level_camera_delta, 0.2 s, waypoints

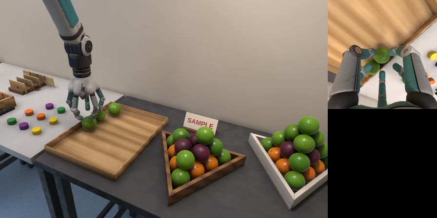R -271 473 796, 0 100 0, -77 0 64, 57, tips 0 -36 147, 35 -12 147, 22 29 147, -22 29 146, -35 -11 147. Base. Camera 1404, 2 49 87, 100 -4 0

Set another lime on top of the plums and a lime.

R502526502500499499499t500501500i499500500m500500500r500500500l501500500 B501500500
